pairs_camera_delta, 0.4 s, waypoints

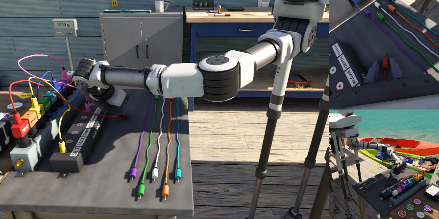R -143 5 962, 32 47 82, 86 21 -46, 32. Base. Camera 479, -1 -89 -46

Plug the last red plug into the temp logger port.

position x=+0 y=+5 z=+3 rotation rx=+0.0 ry=+0.2 rz=-0.1 grip=-20 | base forward=+0 left=+0 turn_left=+0.0
